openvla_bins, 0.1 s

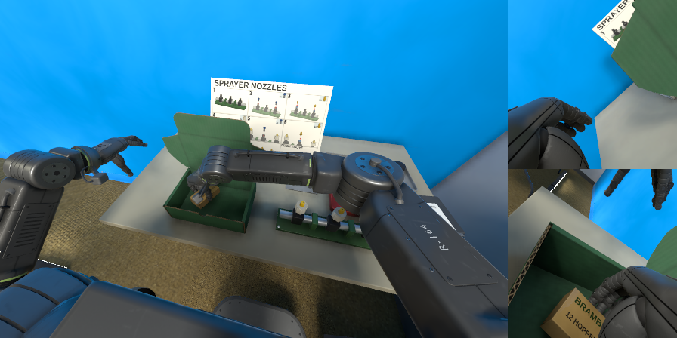R -163 79 538, 0 68 73, -83 -40 38, 40, tips 12 12 104, 17 65 105, 4 65 106, -10 65 102, -23 61 92. L -359 -32 519, 10 32 94, -20 93 -29, 81, tips 13 10 103, 18 -89 104, 3 -89 105, -11 -90 102, -24 -88 86. Base. Camera 486, 0 -68 -73

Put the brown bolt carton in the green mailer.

128 128 128 128 128 128 125 128 124 128 128 130 128 128 130 128 128 130 128 128 129 128 128 128 128 128 128 128 255 128 128 128 128 128 128 128 128 128 128 128 128 128 128 128 128 128 128
